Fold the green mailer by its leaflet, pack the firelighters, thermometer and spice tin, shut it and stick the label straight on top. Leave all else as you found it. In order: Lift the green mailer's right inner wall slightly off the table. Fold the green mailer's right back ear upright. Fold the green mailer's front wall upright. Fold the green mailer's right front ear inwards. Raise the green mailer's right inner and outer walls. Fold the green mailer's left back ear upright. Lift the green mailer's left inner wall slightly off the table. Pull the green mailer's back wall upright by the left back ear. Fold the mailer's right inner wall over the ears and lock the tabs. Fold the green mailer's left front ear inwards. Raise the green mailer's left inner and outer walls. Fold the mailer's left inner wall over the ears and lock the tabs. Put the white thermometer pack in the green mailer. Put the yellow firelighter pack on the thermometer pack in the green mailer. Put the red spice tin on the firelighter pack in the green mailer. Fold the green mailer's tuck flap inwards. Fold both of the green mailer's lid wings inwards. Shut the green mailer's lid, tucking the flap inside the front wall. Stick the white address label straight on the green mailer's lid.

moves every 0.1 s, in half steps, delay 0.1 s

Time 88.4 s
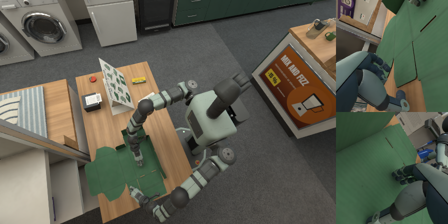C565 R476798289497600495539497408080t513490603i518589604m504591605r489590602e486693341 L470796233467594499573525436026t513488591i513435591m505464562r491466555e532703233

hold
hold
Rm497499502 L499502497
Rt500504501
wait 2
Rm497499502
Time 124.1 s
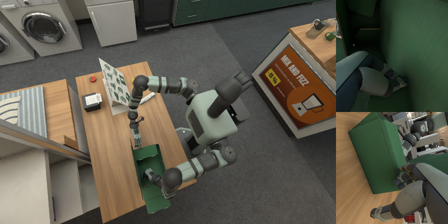C565 R468783315479589459548473417075t513502605i514604595m503576605r489576602e477687374 L486795258448582475540498409000t521471605i518460605m504465601r490462600e521692252

Ri505440507
Ri505449501 L495506496t496466481i497521488
Ri503468497
Ri502495501
Ri500521504
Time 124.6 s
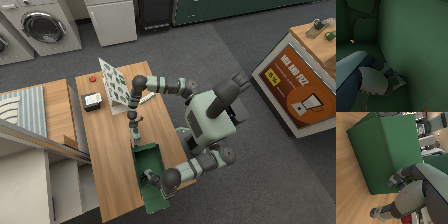C565 R467783314482588457549470418047t513502605i518549601m503576605r489576602e477688375 L485795257449582475541497409000t522468604i518459605m504465601r490462600e521690252

Ri500524503
R503498499503502499500i499517501
R505494498502506490500 L502506501503500497500
R507490494503508482500 L500506500503500493500
R510486491503510475500m500501501 L500506500504502489500
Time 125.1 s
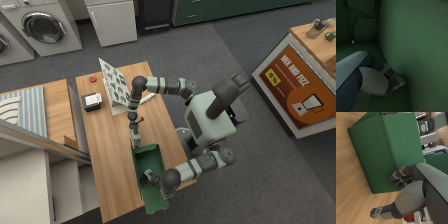C565 R468783314482590459546471416060t513503605i518575606m504575605r489576602e477686375 L485795257450583475541497409000t522468604i518459605m504465601r490462600e521690252

R511484489502512473500 L500506500505502487500
R513482490500512472500 L500506500505500487500
R513482488495510474500 L500506500505500487500
R520480487484504481500 L500506500505500487500t495468482i497522487
R526478483475500488500i500502499m500500499 L500504500503500486500
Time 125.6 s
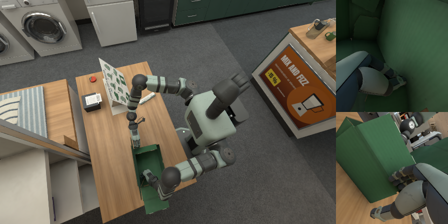C565 R471779312500592461530463412060t513502605i517574606m504576606r489576602e477685377 L485796257459589478541496409000t522468604i518459605m504465601r490462600e520688254

R535476484474498494500 L500504500503500488500
R541476484478496496500i500502499 L500504500504500491500
R536480486482498497500i500502500 L500504500503502493500
R526486489488498497500 L500504500502502494500
R515494495494500498500
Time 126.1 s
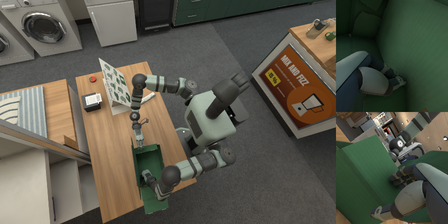C565 R479772307507582443528444422061t513502605i517576605m504576605r489576602e476690381 L485796257468593481540495409000t522467604i518459605m504465601r490462600e520687255

R505498498
Ri501501500
hold
R503500497
R511504489496502499500
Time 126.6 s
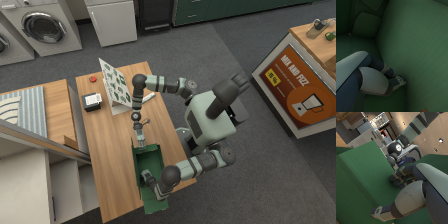C565 R481771306508581441527441424061t513502605i518577605m504576605r489576602e476691381 L485796257469593481540495409000t522467604i518459605m504465601r490462600e520687255

R516508483494504498500i500499500
R516512481498504499500
R514516482502502501500
R511518483506502500500 Lt494469483i497522487
R510520485506502500500
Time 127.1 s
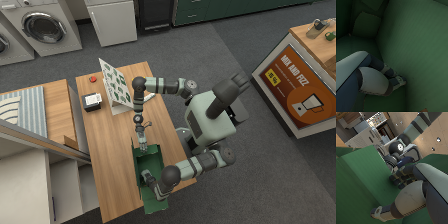C565 R484774302508580440525440424061t513502605i518576605m504576605r489576602e476694379 L485796257469593481540495409000t522467604i518459605m504465601r490462600e520687255

R511522489507500503500
R510524496507500503500i499500500
R509524504508500501500
R510522508508500501500
hold
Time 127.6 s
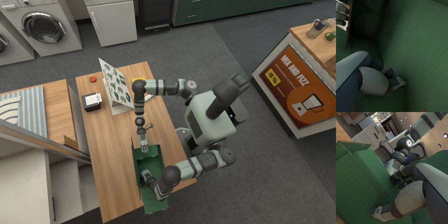C565 R486781301506584446525446420062t513502605i517577605m503577605r489576602e476696375 L485796257469593481540495409000t522467604i518459605m504465601r490462600e520687255

Ri501498501
Rm500498501
Ri501497501
R503504499504500501500
R503510497514502508500i501496500m500497500
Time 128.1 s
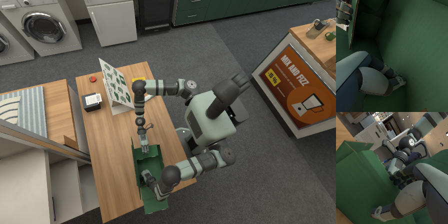C565 R486781302506584446525447419062t513502605i517577606m503577606r489576602e476696375 L485796257469593481540495409000t522467604i518459605m504465601r490462600e520687255

R505516498523504513500
R504524501527504519500
R503532503525504523500i501496500
R500538504526506526500
R497544503528506526500i502492501m501494502 L500506500
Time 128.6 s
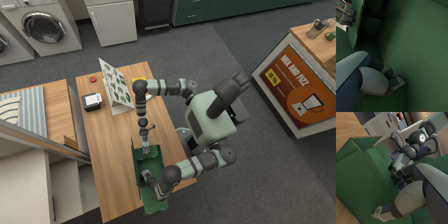C565 R487782302489590459528463411066t513502605i516582604m502580604r489576602e478687368 L485796257469593480540494409000t522468604i518460605m504465601r490462600e520687255

R490546503532506528500i502489502m502492502
R487552501531508530500i502486502m502490502
R487560506526506532500i503483502m502488502
R495502496500500500500i503479502m502485502 L495504496500500500500
R494502500501500492500i503476503m503483502
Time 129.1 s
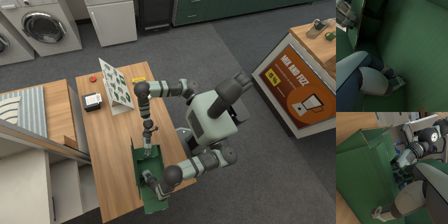C565 R486782300469588464531473409070t513502605i515587603m501583604r489576602e479685363 L486796257468593480540494409000t521467604i518459605m504465601r490462600e520688255

Ri503477502m502485501 Li497524486m500501499
R500510504m501495500
Ri500484500m500497499 L503502499t494471484
Rm500499499
hold
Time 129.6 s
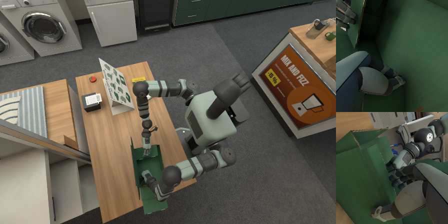C565 R486781299474589462529470409057t513502605i518575605m504570605r489576602e479684364 L485796257469593480540494409000t521466604i518458605m505464601r490462600e520687255

R496506509m500502500
R495480517m499505500
R495450524m499505500
R498434527i500491500 L500500500
R500430526i500499500
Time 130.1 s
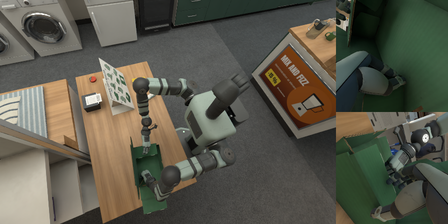C565 R485773304474590465529473408053t513502605i519561605m503575605r489576602e481674368 L485796257469593480540494409000t521467604i518458605m505464601r490462600e520687255

R503434525i500505501
R511438522503500499500i500508501
R543456506509500495500i499511500
R575474491514502491500i499509499
R592482481517502490500i499507499
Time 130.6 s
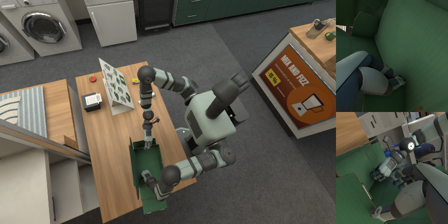C565 R490760308476592469529476407058t513502605i518571606m503575605r489576602e487661371 L484796257469593480540494409000t521467604i518458605m505464601r490462600e520686255

R591486476517502490500 Li497525485
R584500469519502490500
R572516460517502490500
R564532448517502490500
R559544439518502488500e533522418
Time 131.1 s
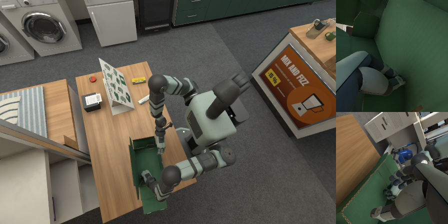C565 R514762299485598487525491404060t513502605i517576605m503575605r489576602e504651346 L485796257469593480540494409000t521467604i518459605m505464601r490462600e520686255

R558548437518502488500e506538442
R554550440517504490500e485552457
R547554448514504491500e478564459
R539562457512502492500e468578466
R522578477e451600483
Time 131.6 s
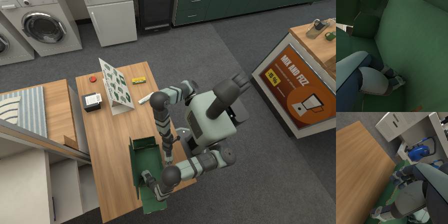C565 R527777285494600502523503403060t513502605i517576605m503575605r489576602e502665333 L485796257469593480540494409000t521467604i518459605m505464601r490462600e520686255

R506580491503500499500e442608500
R487552499e453576516 Lt494472485i497526485
R477518499e473530519
R473502498e484510517
R474498496e487502516 Lt494471484i497524486
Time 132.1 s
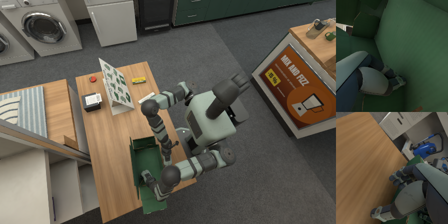C565 R525788283494600503523504403060t513502605i517576605m503575605r489576602e493681335 L485796257469593480540494409000t521467604i517459605m505465601r490462600e520686255

R472498495
R474498496 Li497525485
R484498498
hold
hold
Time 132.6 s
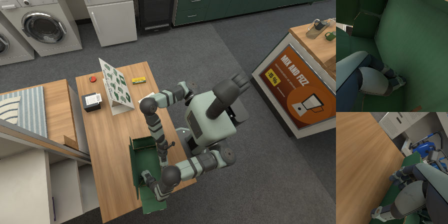C565 R519787281494600502523504403060t513502605i517576605m503575605r490576602e491681338 L485796257469593480540494409000t521468604i517459605m505464601r490462600e520686255

R502496505
R512480529494502500500
R523464556486504499500
R514464583479506498500
R496474597477508499500
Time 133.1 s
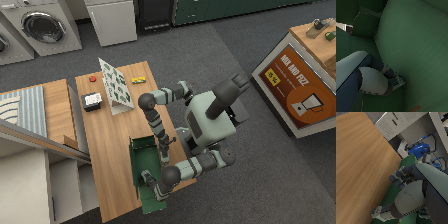C565 R522782291495600494521495402060t513502605i517576605m503575605r490576602e487678347 L485796256469593480540494409000t521468604i517459605m505464601r490462600e520686255

R485482602477508499500e439540642
R485484602477508499500
R488486601477508499500
R485486602477508499500
R477486596477508499500
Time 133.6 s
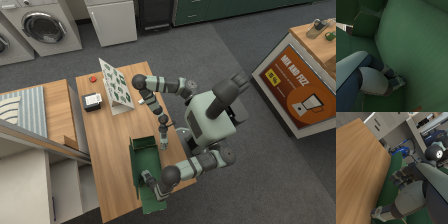C565 R517777314495597475513476404060t513502605i517576605m503575605r489576602e476689379 L484796257469593480540494409000t521468604i517459605m505465601r490462600e520686255

R464488589477508499500
R450494581476508501500
R437500572476508501500
R432502561477508499500
R426502550477508499500
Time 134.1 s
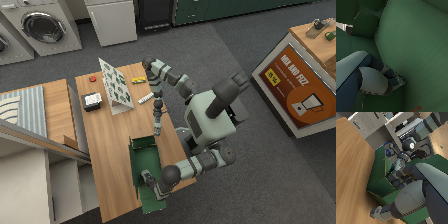C565 R502775336492588453505453412060t513502605i517576605m503575605r490576602e490693422 L485796257469593480540494409000t521468604i517459605m505464601r490462600e520687255

R421502520477504499500
R416502490478500500500
R410502471478498500500
R417502465480498501500
R451500476487498501500
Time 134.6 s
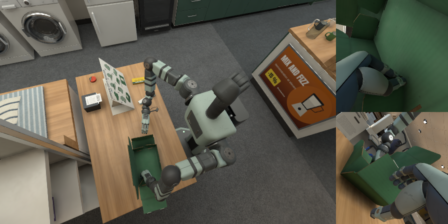C565 R480776334493577436504436423060t513502605i517576605m503575605r489576602e488700420 L485796257469593480540494409000t521468604i517459605m505464601r490462600e520687255

R484498491
hold
R503498499
hold
R503498488500498500500
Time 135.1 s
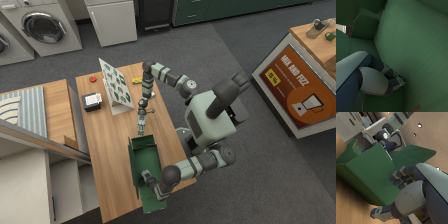C565 R477776333493575434504434425060t513502605i517576605m503575605r489576602e487701419 L485796257469593480540494409000t521468604i517459605m505464601r490462600e520687255

R505494472497492501500
R506490459497488501500
R505488455500486500500
R506486453500486500500
R505486455497484501500
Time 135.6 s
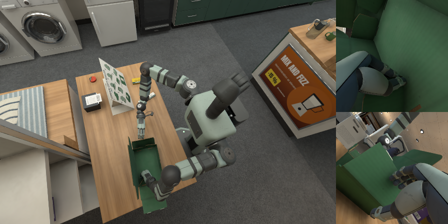C565 R478774324498574433511434426060t513502605i517576605m503575605r489576602e484701413 L485796257469593480540494409000t521468604i517459605m505464601r490462600e520687255

R507488455497484501500
R508492454502484501500 Lt495471485
R509494452504486500500
R507496451506490500500
R508500454507494503500e488498465
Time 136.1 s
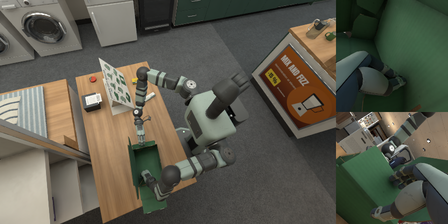C565 R480772311508575435522435427060t513502605i517576605m503575605r489576602e479700401 L485796257469593480540494409000t521468604i517459605m505464601r490462600e520686255

R512502455509498504500i501500500
R512508460510500502500
R511516468508500501500
R509522478507500503500
R509526484509502504500
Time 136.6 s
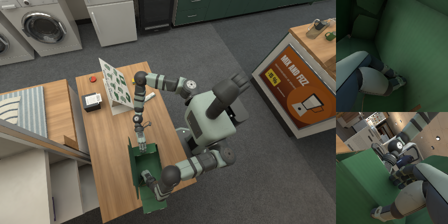C565 R483775302507580441524441423061t513502605i518576605m503576605r489576602e477700392 L485796257469593480540494409000t521468604i517459605m505464601r490462600e520687255

R510528491510502502500
R513528501510500502500t500501499i499500500
R511526504515502506500 Li496526484m500502498
R508522501523502512500
R504516500523502512500 Li496525485
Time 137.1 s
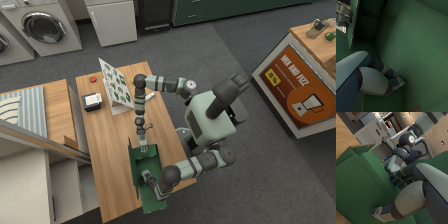C565 R485782302503586449525450417060t513503604i517577605m503576605r489576602e476700389 L485796257469593480540494409000t521468604i518460605m505465600r490462600e520687255

R504508500514502508500
hold
R502500501i501498501
Rt500500501
R500502500501500503500
